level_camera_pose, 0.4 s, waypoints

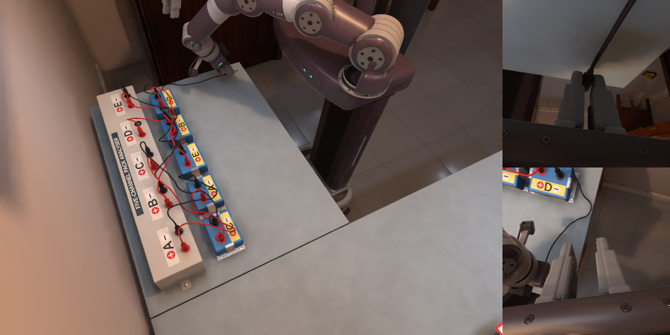R -251 611 981, -22 94 -26, -76 0 65, 25. L -76 818 949, 43 85 30, -50 -5 87, 12. Base. Camera 870, 0 84 54, 100 0 0
R437653495478594474424500565025 L481705487543585530450495587012 B500500500

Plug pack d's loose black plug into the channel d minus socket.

L471677470499595532458470586000
